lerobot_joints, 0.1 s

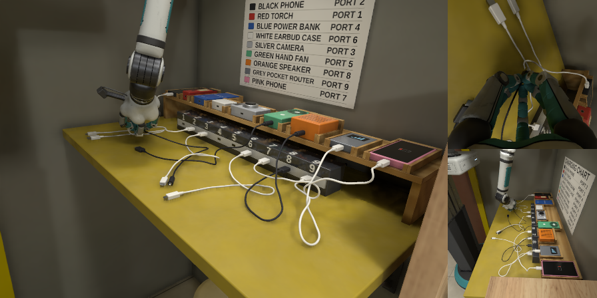R joints 5 75 119 -66 -49 58, 406 143 44, 20 67 -72, 98 -11 17, 7, tips 0 -12 146, 11 -4 146, 7 8 146, -6 11 147, -13 -6 146. Torso joints 964. Base. Camera 27 -681 300, 62 71 -34, 77 -64 5
{"j1.pos": 5.0, "j2.pos": 74.6, "j3.pos": 118.9, "j4.pos": -65.6, "j5.pos": -48.6, "j6.pos": 57.8, "grip.pos": 5, "thumb_x.pos": 0.0, "thumb_y.pos": -11.7, "thumb_z.pos": 146.4, "index_x.pos": 11.0, "index_y.pos": -4.0, "index_z.pos": 145.7, "middle_x.pos": 6.5, "middle_y.pos": 8.3, "middle_z.pos": 146.0, "ring_x.pos": -6.3, "ring_y.pos": 10.9, "ring_z.pos": 146.7, "little_x.pos": -12.6, "little_y.pos": -5.7, "little_z.pos": 146.1, "t1.pos": 963.7, "forward.pos": 0.0, "left.pos": 0.0, "turn_left.pos": 0.0}

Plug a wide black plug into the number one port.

{"j1.pos": 6.9, "j2.pos": 75.7, "j3.pos": 117.3, "j4.pos": -72.4, "j5.pos": -48.4, "j6.pos": 55.2, "grip.pos": 0, "thumb_x.pos": 0.0, "thumb_y.pos": -6.9, "thumb_z.pos": 143.9, "index_x.pos": 6.1, "index_y.pos": -1.9, "index_z.pos": 143.0, "middle_x.pos": 2.4, "middle_y.pos": 3.4, "middle_z.pos": 142.3, "ring_x.pos": -2.4, "ring_y.pos": 3.4, "ring_z.pos": 142.6, "little_x.pos": -7.6, "little_y.pos": -2.4, "little_z.pos": 143.2, "t1.pos": 963.7, "forward.pos": 0.0, "left.pos": 0.0, "turn_left.pos": 0.0}
